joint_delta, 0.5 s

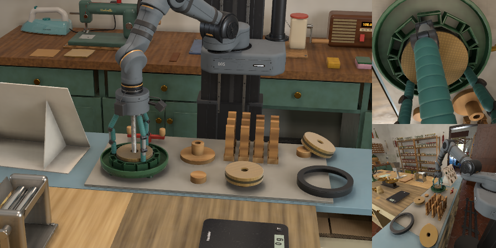R joints 12 22 51 94 -10 41 8, 553 -261 61, 0 1 -100, -81 -59 -1, 109. Torso joints 855. Camera 2239 97 894, -91 -11 -40, -12 99 1

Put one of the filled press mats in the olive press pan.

R499501501502501496501514
